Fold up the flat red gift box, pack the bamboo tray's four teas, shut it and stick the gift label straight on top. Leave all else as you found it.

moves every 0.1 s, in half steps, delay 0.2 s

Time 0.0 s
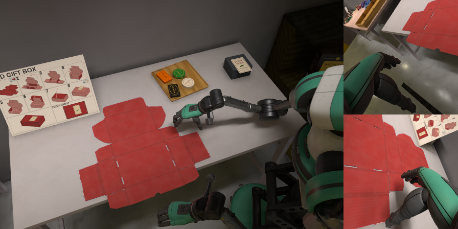C552 R522768448500600500401500516096t515488623i521606624m504606625r487607622l472604602e616763468 L511756340501600500599499483096t515512623i521394624m504394625r487393622l472396602e592762307

hold
R500496500 L500496500
Re492510501 Le490508501
Re484520501 Le482518501
Re478530503 Le474526502
Re474532504 Le470528502
Re474532502 L500498500e470528502
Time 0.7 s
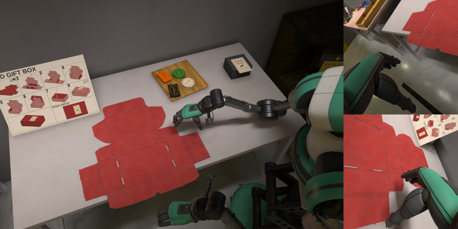C552 R522768448500600500401500516096t515488623i521606624m504606625r487607622l472604602e614767468 L511756340501600500599499483096t515512623i521394624m504394625r487393622l472396602e589764307

R500498500e476528502 L502498500e472524502
R500498500e482520501 L502500500e480518501
Re490510501 Le488508501
L500498500
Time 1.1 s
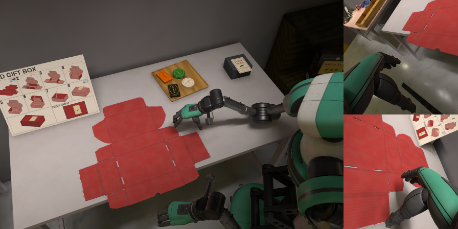C552 R522768448500600500401500516096t515488623i521606624m504606625r487607622l472604602e609772469 L511756340501600500599499483096t515512623i521394624m504394625r487393622l472396602e584769308

hold
hold
hold
R496508530502488498500t500501500i500499500m500499500r500499500l500499500 L481512523498504498500t500499500i500501500m500501500r500501500l500501500
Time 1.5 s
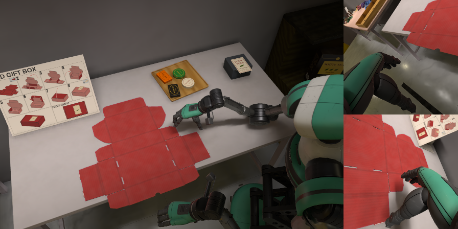C552 R522768448499600500401499516096t515488623i521606624m504606625r487607622l472604602e609773469 L511756340501600500599499483096t515512623i521394624m504394625r487393622l472396602e583770308

R492512563504476496500t500506501i500494501m500493500r500493500l500495503 L463522550496510498500t500494501i500506501m500507500r500507500l500505503
R490518591506468494500t500512501i500489501m500488500r500488500l500492504 L445530572494514496500t500488501i500511501m500512500r500512500l500508504
R490518601506464494500t500515501i500486501m500488500r500488500 L437534582494516496500t500485501i500514501m500512500r500512500
R491518605506462494500t500513500i500488500m500488500r500488500l501493503 L435538584494518496500t500487500i500512500m500512500r500512500l501507503
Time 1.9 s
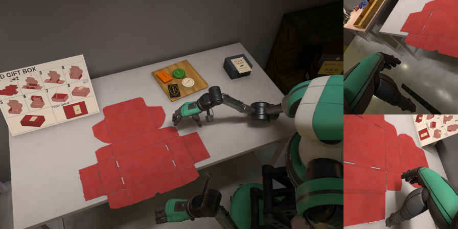C552 R521770456502600502400501506095t515492624i521601625m504602625r488602622l472601604e611771474 L506759346502600498598498479094t515508624i521399625m504398625r487398622l472399604e579768312

R489518605508462495500t500512500i500489500m500488500r500488500l501493503 L435540586496518496500t500496500i500502500m500502500r500506500l501506503
R489518603508464495500t500505500i500499500m500498500r500494500l500492503 L435538586496518496500t501482500i500509500m500506500r500506500l500507503
R490518601508464493500t501518499i500492500m500495500r500495500l500491502 L433538586494518498500t500498500i500503500
R492516595506466494500t500502500i500496500m500496500r500497500l500495500 L433538586494518498500t500489500i500505500m500504500e457460551
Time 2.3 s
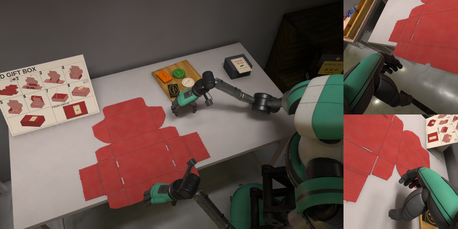C552 R519774477505600508402506479062t515509624i521585626m504586625r488586622l473592608e613765484 L493767363505600493594493467069t515495624i521410626m504409625r488411622l473407608e570763322

R493514581506470496500t500510499i500494499l500497500 L435538586494516498500t499506500i500499500e452446537
R495508548504482498500t499494500i500501500 L443532576496514498500i500499500e456440533
Ri500501500 L452526559498512498500
L472514536500508500500
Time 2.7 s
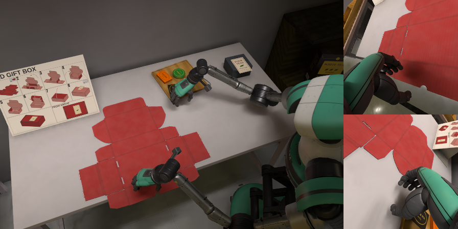C552 R518777495507599513410512458048t515518624i521580625m504582625r488583622l473585609e611759489 L480775380507599487589488457058t515488625i521415626m504414625r488414622l472411609e561753331

L491506515
hold
hold
hold
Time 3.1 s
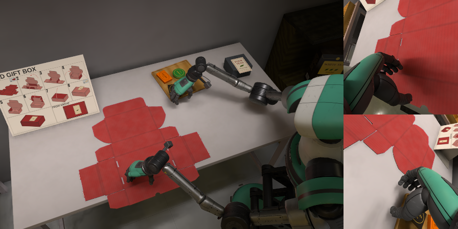C552 R518777496507599513410512457055t514512624i521582625m504582625r488582622l472584610e611759489 L475778387507599486587487453063t515492625i521415626m504414625r488414622l472411609e559749335

B501504497
B503510492
B505518486
L498502496500500500500 B508526480
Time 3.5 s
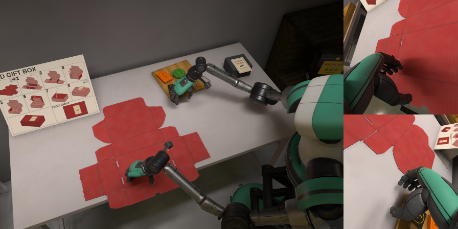C552 R518777496507599513410512458055t514512624i521582625m504582625r488582622l472584610e611759488 L475777387507599486587487452063t515492625i521415626m504414625r488414622l472411609e558749334

B510533474
B513540468
B515546464
B517552459
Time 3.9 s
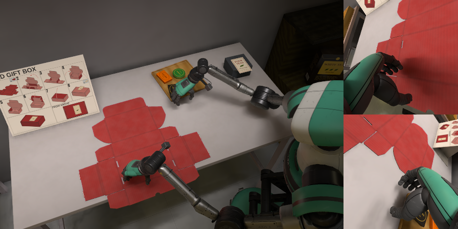C552 R520777493507599513408512463055t514512624i521582625m504582625r488582622l472584610e612759479 L470778387506599486584487447063t515492625i521415626m504414625r488414622l472411609e549749329

B518556455
B520561451
B522565448
B524568446
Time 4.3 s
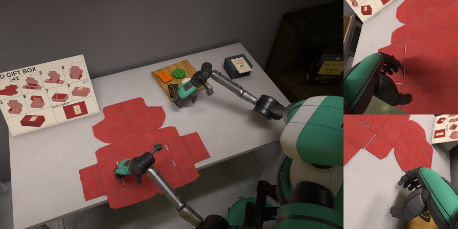C552 R523777488509599512404512474055t514512624i521582625m504582625r488582622l472584610e613759462 L461778388504599485577488438063t515492625i521415626m504414625r488414622l472411609e531749321

B524570444
B524572443
B525572442
B525572442
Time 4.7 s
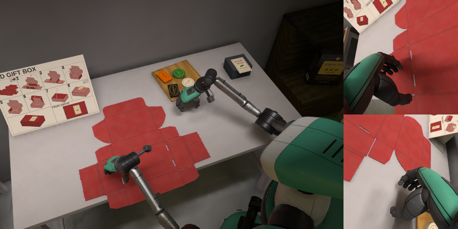C552 R526777480511599510401512490055t514512624i521582625m504582625r488582622l472584610e611759440 L449778391502599485566487426063t515492625i521415626m504414625r488414622l472411609e508749314

B525571443
B523570444
B523567446
B521564449
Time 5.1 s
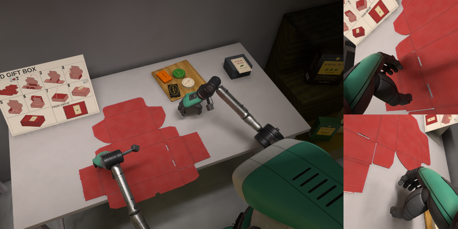C552 R527777472512599509401512506055t514512624i521582625m504582625r488582622l472584610e605759419 L437778397499599485553487416063t515492625i521415626m504414625r488414622l472411609e483749311

B520560453
B518555456
L502498500 B516549460
B514543465
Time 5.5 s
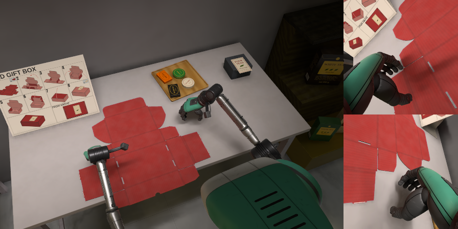C552 R528777464513599507403512520055t514512624i521582625m504582625r488582622l472584610e597759401 L428778403497599485541487410063t515492625i521415626m504414625r488414622l472411609e462749312

B512537471
B509530476
B507523482
B504516488
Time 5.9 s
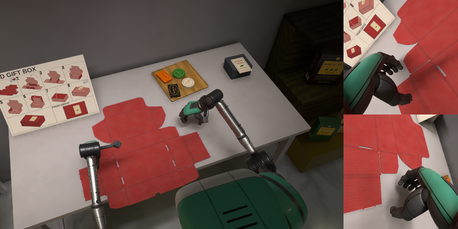C552 R528777460514599506405512529055t514512624i521582625m504582625r488582622l472584610e591759391 L422778408496599485532488406063t515492625i521415626m504414625r488414622l472411609e448749314

B502508494
hold
hold
hold
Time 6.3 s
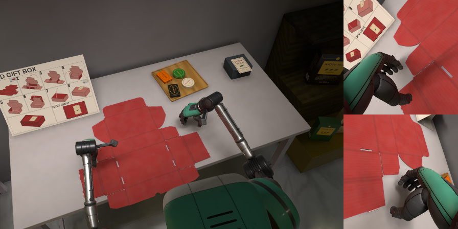C552 R527777458514599505406512532055t514512624i521582625m504582625r488582622l472584610e590759388 L420778410495599485529487405063t515492625i521415626m504414625r488414622l472411609e445749314

hold
hold
hold
hold
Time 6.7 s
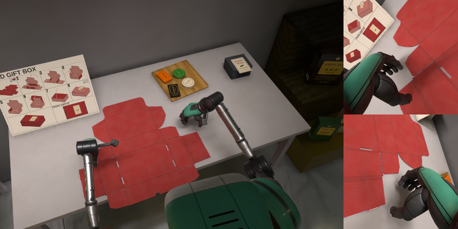C552 R528777458514599505406512532055t514512624i521582625m504582625r488582622l472584610e590759388 L421778410495599485529487405063t515492625i521415626m504414625r488414622l472411609e445749314

R491524487 L493526484
R480550475500498500500 L484552471e488526467
R480562475 L484564473e490528465
R489550483 L493550482
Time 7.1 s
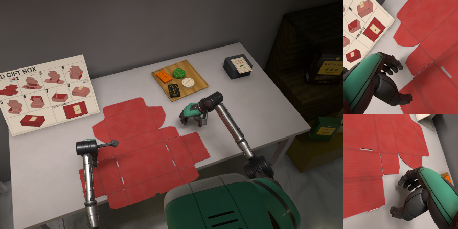C552 R527780457514599505406512532055t514512624i521582625m504582625r488582622l472584610e590761386 L420781408495599485529487405063t515492625i521415626m504414625r488414622l472411609e444752311

R502530472 L512532475
R511514451 L525512460
R520512437 L531506448
R524512436 L526506444
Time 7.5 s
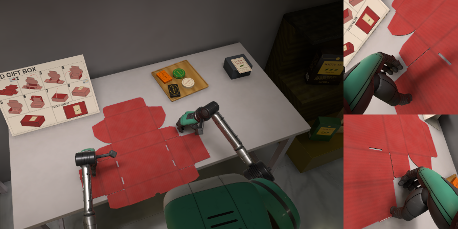C552 R525787452513599506406510532055t514512624i520582625m504582625r488582622l472584610e593765382 L420789403495599486529488405063t515492625i521413625m504414625r488414622l472411609e443757304

R526512440i502500501 L525506446
R525512446i502499501 L523506450i501503500
R516512465i503498501 L516504469
L507504488i501504500
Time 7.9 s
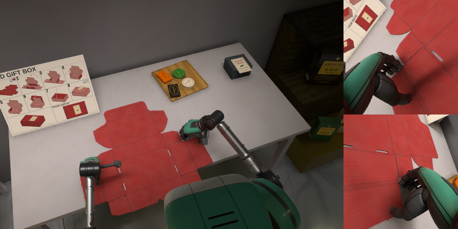C552 R529787440512599507406509532056t514512624i520584625m504582625r488582622l472584610e601768374 L425789392494599487529489405064t515492625i521412625m504414625r488414622l472411609e442763294

R502512496i503496500
Li501503500
R504510496i502496500 L502500500
R502492498 L502476502498502498500
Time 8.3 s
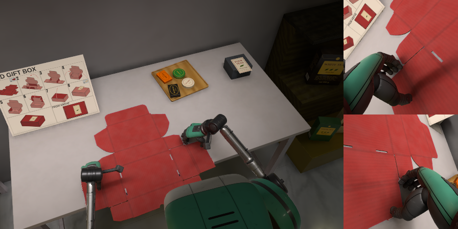C552 R530787437512599506406509532056t514512624i521583625m504582625r488582622l472584610e602769373 L426789390495599487530489405063t515492625i521414625m504414625r488414622l472411609e442764293

R502474502 L508450505
R498456506 L540452505502508498500
R498452506i499501500 L582476499506516498500i499499500
R498468502i499502500 L606496493508520495500i499498500
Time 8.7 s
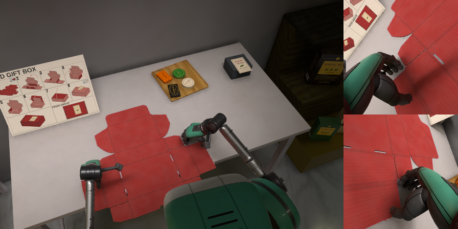C552 R530784437514599505406511532054t514512624i522580626m504582625r488582622l472584610e601767376 L427783390495599486528488405062t515492625i522416625m504414625r488414622l472411609e442762295

R500486500i499502500 L608502491508520495500
L608506491506522496500
L608506493508522495500
L608506493508520493500
